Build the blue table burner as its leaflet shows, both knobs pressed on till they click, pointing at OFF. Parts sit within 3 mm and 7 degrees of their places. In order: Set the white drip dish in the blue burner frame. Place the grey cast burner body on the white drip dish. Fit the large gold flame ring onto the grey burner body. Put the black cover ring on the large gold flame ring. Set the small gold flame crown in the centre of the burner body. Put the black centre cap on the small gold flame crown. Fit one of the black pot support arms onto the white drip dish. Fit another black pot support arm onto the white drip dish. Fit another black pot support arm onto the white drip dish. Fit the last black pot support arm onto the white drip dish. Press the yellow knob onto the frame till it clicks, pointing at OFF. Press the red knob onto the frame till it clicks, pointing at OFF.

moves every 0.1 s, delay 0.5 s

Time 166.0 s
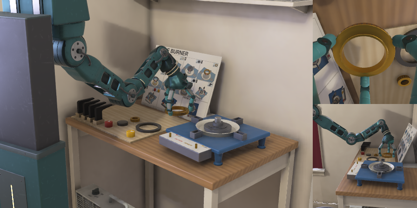C517 R525640691501600499400501500098t500440653i549528652m452528652e472612644

R532485450499520499500
R531487451499519499500
R529491454500518499500
R524497460502516500500
R518504469503513501500
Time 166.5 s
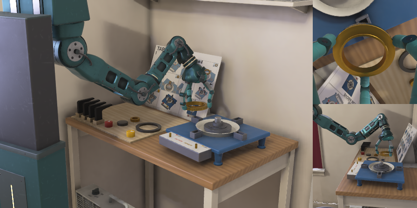C517 R542629666503600496406504534098t500440653i549528652m452528652e483608637

R513507478503510501500
R508506486502506501500
R503503493501503501500
hold
hold
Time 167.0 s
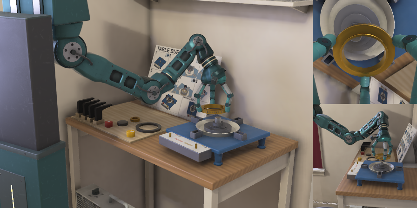C517 R556626644501600498421502561098t500440653i549528652m452528652e494605627

hold
R500499500
hold
R500503500
R500507501
R499513501
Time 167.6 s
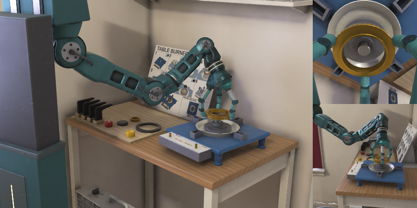C517 R558629641500600500425500566098t500440653i549528652m452528652e495604625

R500516501
R500515500
R500511499
R500507499i484492499m516492498
R499505500i484492499m516492498
R499504500i484492499m517492498
